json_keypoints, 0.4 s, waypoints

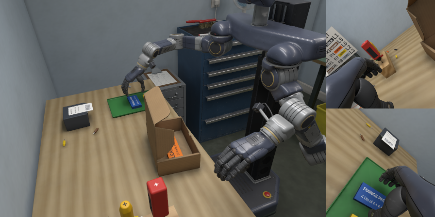R 554 -263 884, -1 0 -100, 100 0 -1, 71, tips 15 4 124, 21 90 126, 4 90 125, -12 91 122, -28 92 108. L 433 449 952, 34 0 -94, -94 0 -34, 75, tips 15 -2 124, 21 -92 125, 4 -92 125, -12 -93 122, -27 -94 108. Base. Camera 751 837 1480, -25 -80 -54, -94 34 -6
{"right": {"points": [554.6, -263.3, 1003.9, 508.2, -263.2, 884.1, 599.6, -263.1, 883.6], "thumb": [14.7, 3.7, 124.4], "index": [21.4, 89.8, 125.7], "middle": [4.4, 90.3, 125.4], "ring": [-12.4, 90.6, 121.6], "little": [-27.6, 92.0, 108.2]}, "left": {"points": [392.8, 448.8, 1065.1, 388.8, 448.8, 936.1, 477.9, 449.1, 968.1], "thumb": [15.3, -2.3, 124.2], "index": [21.0, -91.7, 125.4], "middle": [4.3, -92.2, 125.5], "ring": [-12.4, -92.8, 121.8], "little": [-27.5, -93.7, 107.6]}, "base": [0.0, 0.0, 0.000]}

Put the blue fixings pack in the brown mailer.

{"right": {"points": [559.7, -285.3, 987.6, 514.0, -286.2, 867.5, 605.8, -285.8, 867.7], "thumb": [14.7, 2.9, 124.4], "index": [21.4, 89.2, 125.7], "middle": [4.3, 90.2, 125.4], "ring": [-12.3, 90.3, 121.6], "little": [-27.2, 91.7, 108.1]}, "left": {"points": [392.7, 448.3, 1065.3, 388.9, 448.4, 936.4, 477.7, 448.6, 968.3], "thumb": [15.4, -2.0, 124.2], "index": [21.0, -91.5, 125.3], "ring": [-12.4, -92.2, 121.8], "little": [-27.5, -93.6, 107.8]}, "base": [-0.2, 0.2, 0.000]}
